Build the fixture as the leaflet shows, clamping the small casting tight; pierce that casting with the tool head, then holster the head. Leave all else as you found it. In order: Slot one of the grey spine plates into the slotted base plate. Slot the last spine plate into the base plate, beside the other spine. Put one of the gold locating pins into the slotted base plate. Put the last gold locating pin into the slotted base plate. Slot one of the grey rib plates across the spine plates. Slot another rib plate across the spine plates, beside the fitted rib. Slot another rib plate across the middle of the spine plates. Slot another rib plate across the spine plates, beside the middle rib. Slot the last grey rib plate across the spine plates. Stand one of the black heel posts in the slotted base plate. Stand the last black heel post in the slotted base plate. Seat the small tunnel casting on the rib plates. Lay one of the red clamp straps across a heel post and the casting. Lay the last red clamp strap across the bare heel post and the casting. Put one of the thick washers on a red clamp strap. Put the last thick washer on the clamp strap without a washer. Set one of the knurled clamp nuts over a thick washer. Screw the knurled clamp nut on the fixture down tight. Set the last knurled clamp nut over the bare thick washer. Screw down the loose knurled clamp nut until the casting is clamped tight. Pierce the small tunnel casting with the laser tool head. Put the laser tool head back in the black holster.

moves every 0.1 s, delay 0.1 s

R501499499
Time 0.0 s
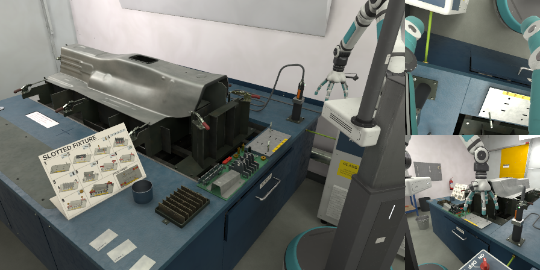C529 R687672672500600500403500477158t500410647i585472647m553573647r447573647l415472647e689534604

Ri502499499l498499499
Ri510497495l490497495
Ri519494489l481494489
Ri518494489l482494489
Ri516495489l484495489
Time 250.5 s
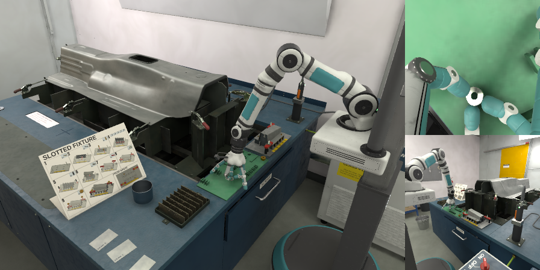C529 R535740565486598483560522577024t500480632i602466638m512516632r488516633l398467638e588587568

R503496502502500499500i508498493m501501500l492498493
R502493501l495499495
R500490499501500499500
R497487496504500497500i502499498l498499498
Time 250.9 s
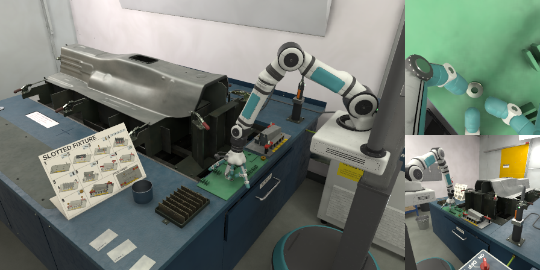C529 R535738566488598485561519577028t500478632i611464630m513518633r487518633l389464630e588586568

R494486493507500494500
R493486493509500493500
R493487494509500493500
R495490496507500495500
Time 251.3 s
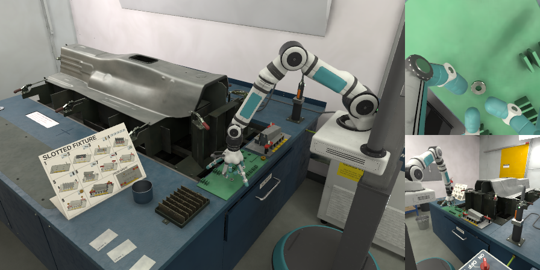C529 R533733563496600495561506579029t500478632i613463629m513518633r487518633l387463629e589583562

hold
hold
hold
hold
R504503502
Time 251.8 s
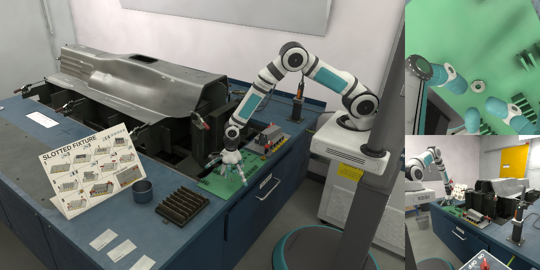C529 R532731563499600500561501579029t500478632i613463629m513518633r487518633l387463629e589583559

R507509505500498500500
R510516507500497499500
R511520508500497499500
R507519506500498500500
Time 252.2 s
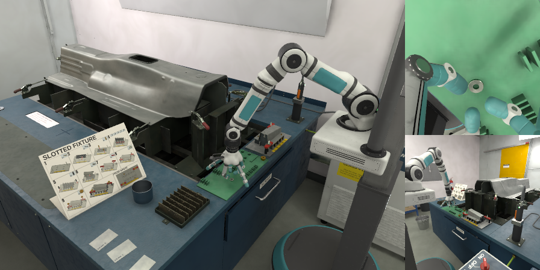C529 R535737565501600500559500581029t500478632i613463629m513518633r487518633l387463629e587587561

R503515502
R502511500
R502507500
R501503500
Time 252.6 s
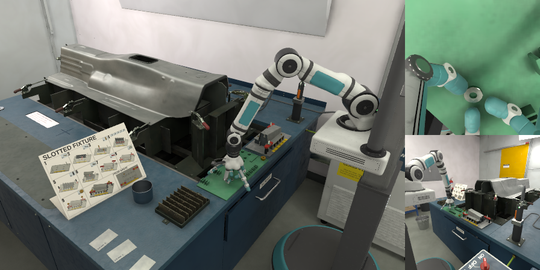C529 R536743566501600500558500581029t500478632i613463629m513518633r487518633l387463629e585591562

hold
hold
Rt500503500m498498500r502498500
Rt500504500m497496500r503496500
Rt500504500
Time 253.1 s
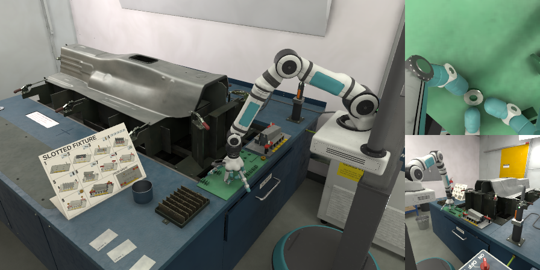C529 R535743566500600500558500581023t500480632i613463629m512516632r488516632l387463629e585591562

Rt500504501m498497501r503497501
Rt500504501m498497501r502497501
Rt500504501m498497501r502497501
Rt500500499m500500499r500500499
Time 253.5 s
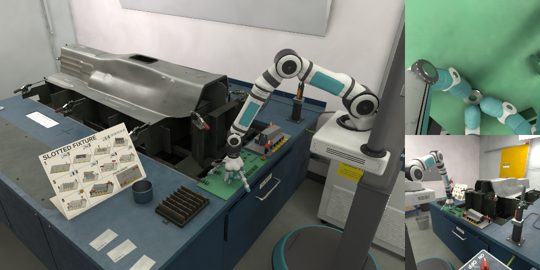C529 R535743566500600500558500581016t500484633i613463629m510514633r491513633l387463629e585591562

Rt500502498i497501503m499498498r501498498l503501503
Rt500502497i494502505r502498497l505502505
Rt500503498i494502505l506502505
Ri494502505r502498499l506502505
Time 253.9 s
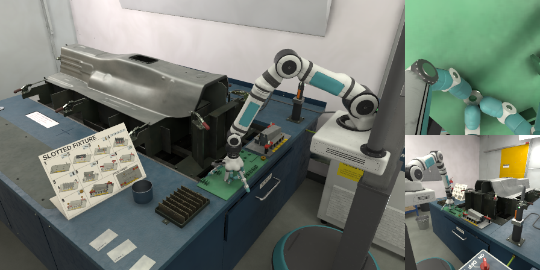C529 R535743566500600500558500581016t500484632i609464632m510513632r491513632l390464632e585591562

Ri494502505m498498499l506502505
Rl506502505
R502499500i494502505l506502504
R502496500t500502499i494502505l505502504
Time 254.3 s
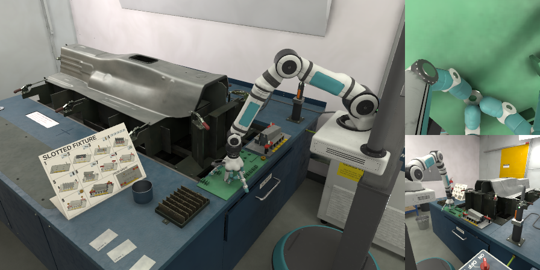C529 R535743566500600500558500581016t500484632i607465634m509513632r491513632l397467638e585591562

R502494500l504501503
R502492500i494502505l503501502
R502491500l500500499
R501491500
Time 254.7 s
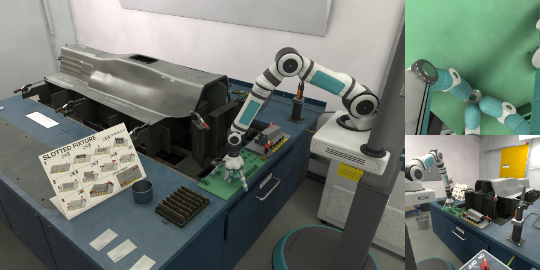C529 R536741566500600500558500581016t500484632i601467639m509513632r491513632l403468641e586590562

R501492500i501500499l501500500
R501492501l505502503
R501494501
R501496500i498500501
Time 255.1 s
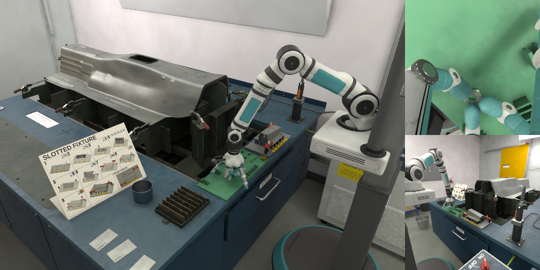C529 R536738566500600500558500581016t500484632i601467639m509513632r491513632l405469642e587587562

hold
R501499500i496501502
hold
Ri497501502
Ri496502502
R501497500
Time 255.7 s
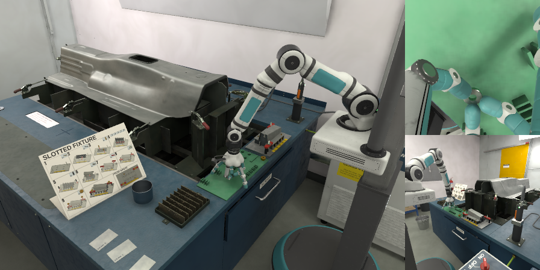C529 R536738566500600500558500581016t500484632i596468642m509513632r491513632l407470643e587587562

R501494500
R501487500
R502480500
R503477503
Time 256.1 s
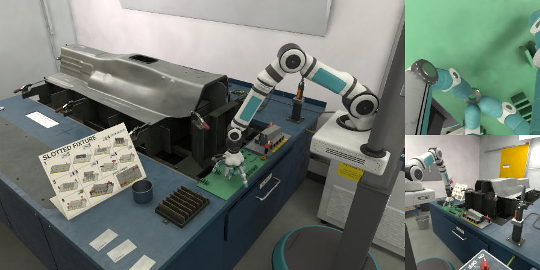C529 R535734566500600500558500581016t500484632i593470643m509513632r491513632l407470643e589583561

R505478508
R510482516
R516488525
R520492531
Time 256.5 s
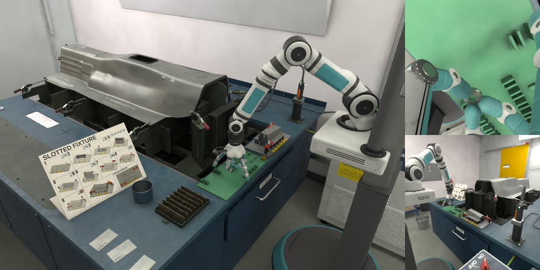C529 R538726570500600500558500581016t500484632i593470643m509513632r491513632l407470643e593578563

R522493534
R523493535
R523493536501500501500
R523493536
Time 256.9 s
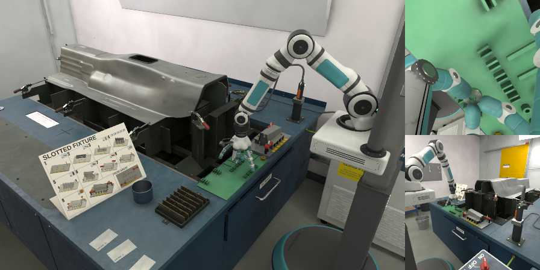C529 R547723586500600500558501581015t500484632i593470643m509513632r491513632l407470643e599572573

R523494536
R522494536
R522494535
R523493535
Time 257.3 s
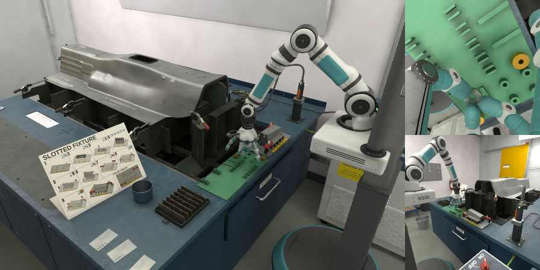C529 R556721600499600500558501581015t500484632i593470643m509513632r491513632l407470643e604570580

R523493536
R523494536
R523494535
R522493535
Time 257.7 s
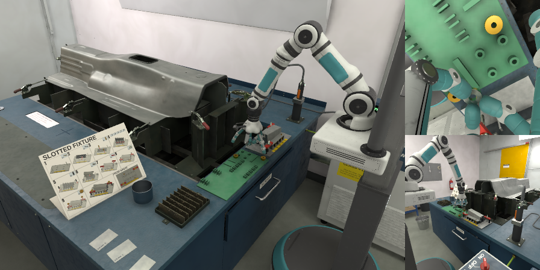C529 R565719615499600500558501581015t500484632i593470643m509513632r491513632l407470643e610568588

R522493536
R523494536500500501500
R523494536
R522493536
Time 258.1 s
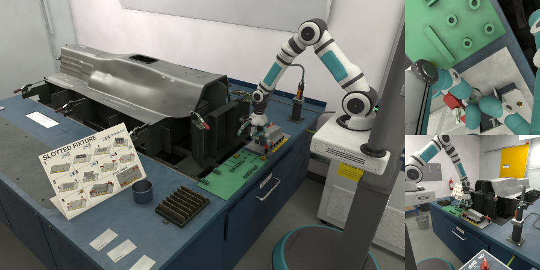C529 R574716630498600500558501581015t500484632i593470643m509513632r491513632l407470643e617567595

R522493535
R523494535
R523494536t500502499m498498498r502497498
R523494535
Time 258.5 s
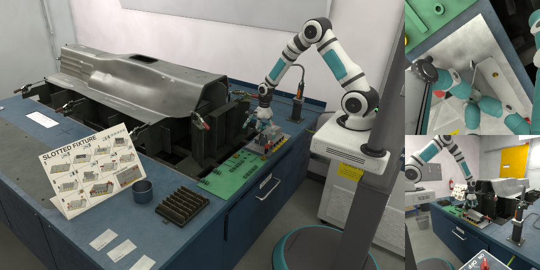C529 R584714646498600500558502581015t500484632i593470643m509513632r491513632l407470643e623567602

R522493535
R522493535
R522493535
R522494535501500501500
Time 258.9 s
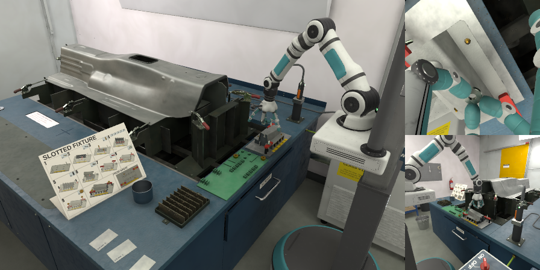C529 R594711664498600500558502581015t500484632i593470643m509513632r491512632l407470643e631569610

R522494535
R521495534
R519497531
R516503524
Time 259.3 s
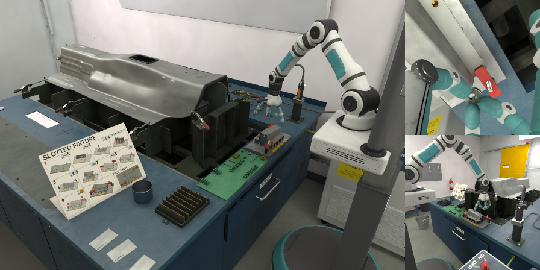C529 R602709677497600500558502581015t500484632i593470643m509513632r491512632l407470643e635571614

R511510515
R506517507
R502521503
R500520500
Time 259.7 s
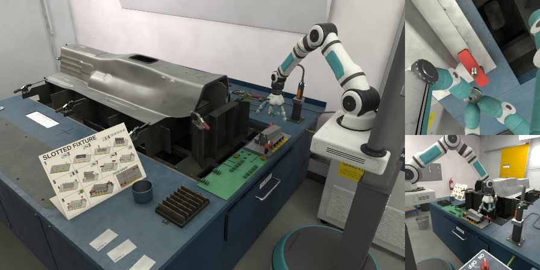C529 R607714685497600500558502581015t500484632i593470643m509513632r491512632l407470643e636578621

R500514499
R501507499
hold
hold
